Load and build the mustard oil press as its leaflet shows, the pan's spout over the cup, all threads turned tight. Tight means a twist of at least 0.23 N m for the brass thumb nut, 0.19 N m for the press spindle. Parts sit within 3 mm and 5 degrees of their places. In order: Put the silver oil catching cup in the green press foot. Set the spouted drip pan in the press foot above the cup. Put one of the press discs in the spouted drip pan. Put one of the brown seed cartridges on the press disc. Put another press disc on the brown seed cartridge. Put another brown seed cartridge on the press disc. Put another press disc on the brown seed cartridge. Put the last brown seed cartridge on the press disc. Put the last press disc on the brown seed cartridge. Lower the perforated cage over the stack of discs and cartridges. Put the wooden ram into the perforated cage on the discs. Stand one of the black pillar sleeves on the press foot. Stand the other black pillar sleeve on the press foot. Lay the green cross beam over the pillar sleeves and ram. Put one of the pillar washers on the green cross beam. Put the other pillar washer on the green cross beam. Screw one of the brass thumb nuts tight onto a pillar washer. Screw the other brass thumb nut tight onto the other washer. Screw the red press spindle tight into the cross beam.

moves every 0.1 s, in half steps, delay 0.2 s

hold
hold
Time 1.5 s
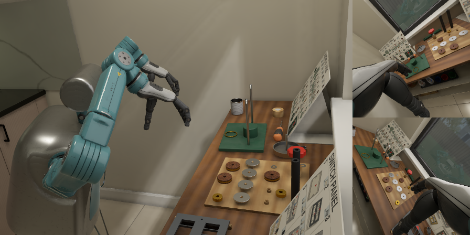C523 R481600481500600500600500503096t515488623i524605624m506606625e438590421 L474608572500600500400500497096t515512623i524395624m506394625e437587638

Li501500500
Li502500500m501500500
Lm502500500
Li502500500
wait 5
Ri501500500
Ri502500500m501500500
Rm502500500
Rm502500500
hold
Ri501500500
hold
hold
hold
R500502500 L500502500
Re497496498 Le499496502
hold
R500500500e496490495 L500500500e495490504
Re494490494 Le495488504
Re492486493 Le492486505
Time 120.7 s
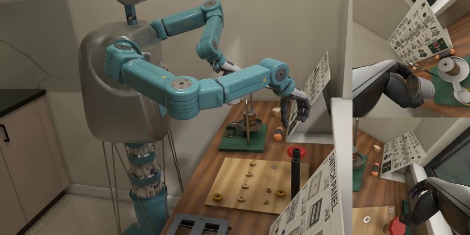C523 R581621501501600500586499551054t515513624i524581625m507581625e492575462 L547616590495598520404500473052t516487624i524420625m507420625e536543640

R475492398e462488477 L551492440498530499500e502514478
R473498406 L538522457500526500500
R480504425 L523542477498520499500
R489504449 L511542490498514499500
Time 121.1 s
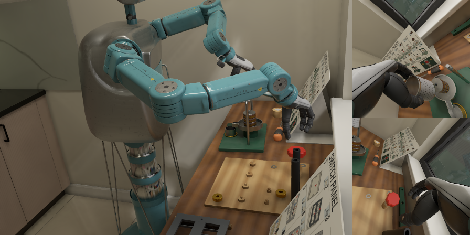C523 R575620479500600500586500551054t515513624i524581625m507581625e484574457 L557612576498598521400499494052t516487624i524420625m507420625e536545634

R496504476 L503528499
R497502493
L500500500
hold
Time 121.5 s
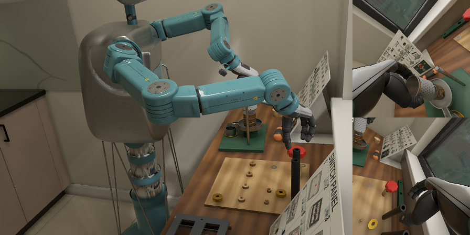C523 R573620470500600501586499551054t515513624i524581625m507581625e482574456 L559619574500598521400500502052t516487624i524420625m507420625e537549634

R500500500
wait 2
Rt500506500i500495500m500495500 L497502501499500502500
L497506501497500501500
Ri500495500 L499510502497500501500
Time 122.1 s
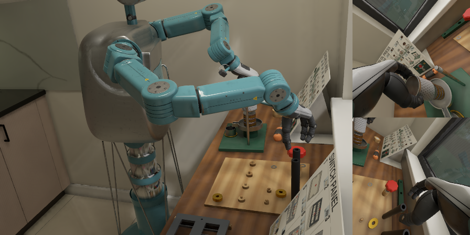C523 R573620470500600500586500551053t515513625i524581625m507581625e482574456 L559620574500598520400499502052t516487624i524420625m507420625e537549634

Rt500501500i499499500 L500514500
Rt500504500i499498500m499498500 L500520500
Rt500501500i500498500m500498500 L500528500
Rt500504500i500497500 L500538500
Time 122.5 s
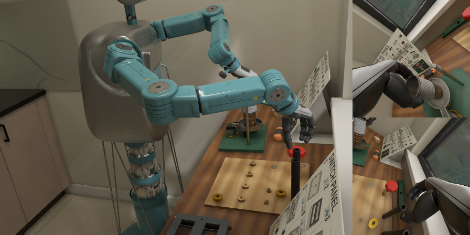C523 R573620470500600500586500551043t515518625i524576625m507576625e482574456 L559623574499598519400499502052t516487624i524420625m507420625e537551635

Rt501511498i500494499m500494499 L500546500e501522491
Rt500503500i500499500m500499500 L500548500
Rt500498500 L500544500
L498534499
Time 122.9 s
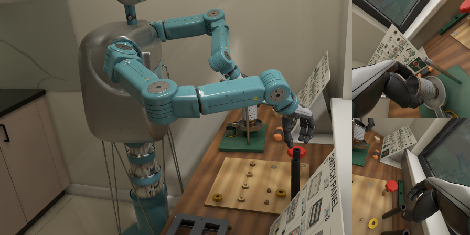C523 R573620470500600500586500551032t516525624i524572625m507572625e482574456 L559631574500598519400499502052t516487624i524420625m507420625e537555633

L500524500
hold
L500502500
hold
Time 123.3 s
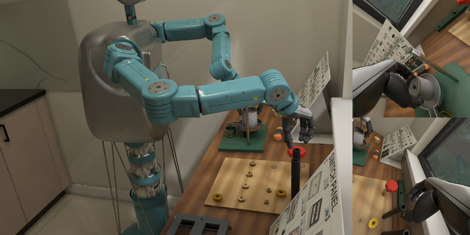C523 R573620470500600500586500551038t515521624i524573625m507574625e482574456 L559637574500598519400499502052t516487624i524420625m507420625e537560632

hold
L500502500t500490499i499505500m500505499
Lt500501500i500501500m500501500
Li500499500m500499500
L500498500t500501500i500498500m500498500
L497480501t500501500i500497500m500497500
L499458502t500502500i500497500m500497500
L502442501t500505500i500495500m500495500e500460512
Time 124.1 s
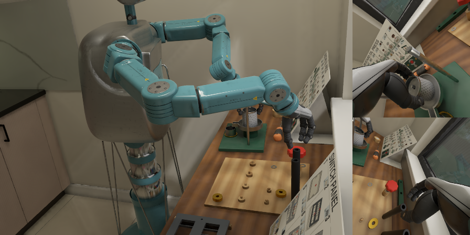C523 R573620470500600500586500551038t515520624i524573625m507574625e482574456 L559637574500598519400499502057t516489624i524418625m506418625e537559632

L508440502497500501500e500460516
L531458507496500500500e500472523
L557482514495500501500
L581506521493500500500
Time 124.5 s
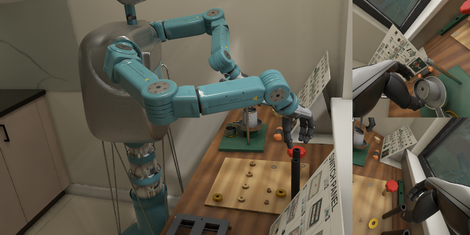C523 R573620470500600500586500551038t515520624i524573625m507574625e482574456 L560626574500598518400499502066t516493624i524413625m507413625e537552636

L593522528493500500500
L592534544494500499500
L586538559494500499500e500524542
L572540574492500498500e498520553
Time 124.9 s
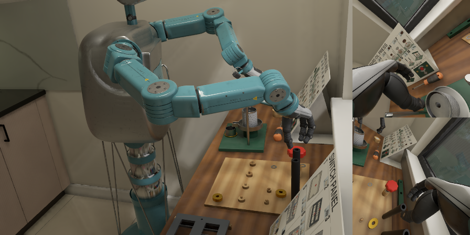C523 R573620470500600500586500551038t515520624i524573625m507574625e482574456 L574627578499599514400499502067t516494624i524413625m507413625e538555640

L560540586491500499500e494522567
L548540595491500499500e491522572
L540540597492500498500e487520572
L534540598492500498500e484520570
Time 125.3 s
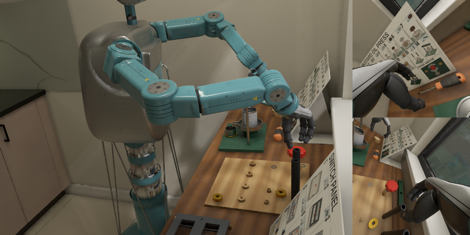C523 R573621470500600500586500551038t515520624i524573625m507574625e482574456 L591636594499600508400499502067t516494624i524413625m507413625e537561654

L531544599491500499500e481526566
L530546593493500500500e482526552
L525550583494500499500e483526539
L517546557496500500500
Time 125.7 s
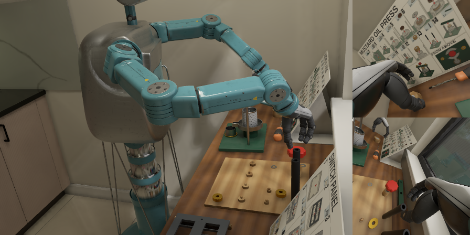C523 R573620470500600500586500551038t515520624i524573625m507574625e482574456 L598645614500600503400500502067t516494624i524413625m507413625e533565667

L509540531
L504524512
hold
hold
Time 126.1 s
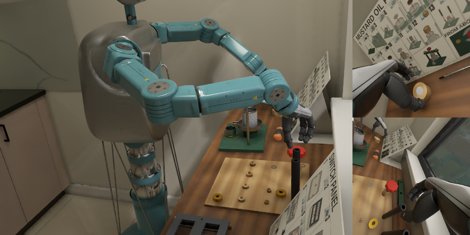C523 R573620470500600500586500551038t515520624i524573625m507574625e482574456 L602654624499600500400499502067t516494624i524413625m507413625e532570670

hold
hold
L499520497t500496500i500503500m500503500
L499536497t500494500i500505500m500505500
L499540497m500505500
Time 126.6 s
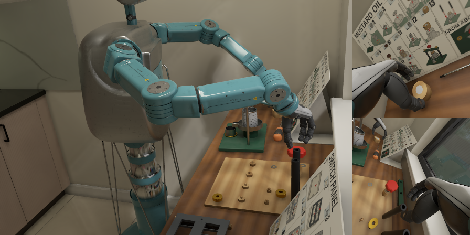C523 R573620470500600500586500551038t515520624i524573625m507574625e482574456 L602654625500600500400500502067t516494624i524413625m507413625e532571670

L498530499t499498500i500501500m500501500
L500516500t500492500i499504500m500503500
Lt500499500i500501500m500501500
L500500500t500492500i499505500m500505500
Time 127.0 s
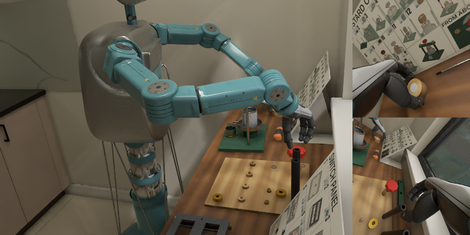C523 R573620470500600500586500551038t515520624i524573625m507574625e482574456 L602661624500600500400500502057t516489624i524417625m506417625e532574668

Lt500502500i500501500m500501500
Li500501500
Lt500497500i500504500m500504500
Li500505500m500505500
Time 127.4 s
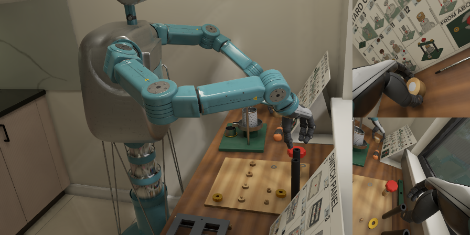C523 R573620470500600500586500551038t515520624i524573625m507574625e482574456 L601662624500600500400500502049t515484624i524420625m506420625e532575668

Li500505500m500505500
Lt499500500i500501500m500501500
Lt500495499i500502499m500502499
Lt500489498i500504499m500505498
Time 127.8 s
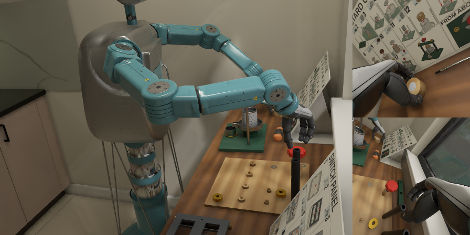C523 R573620470500600500586500551038t515520624i524573625m507574625e482574456 L601662624500600500400500502046t515484625i524424626m506423626e532575668

Lt501485498i499506499m500506498
Lt501487498
L500492500t501487498i499507500m500507499
L500480500
